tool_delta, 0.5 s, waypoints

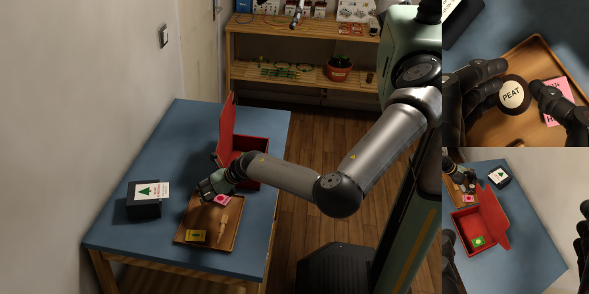R 180 407 1273, -70 59 -40, -69 -41 59, 126, tips 0 -75 145, 23 74 147, 0 74 147, -23 74 147. L -55 900 929, -54 77 34, 73 23 64, 26, tips 0 23 143, 23 -16 145, 0 -21 146, -23 -26 147. Base. Camera 977, -1 61 79, 100 1 0

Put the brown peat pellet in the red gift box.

R499501500500500500500 L496564435475506533485t500490497i500501500m500508498r500514497 B501499500
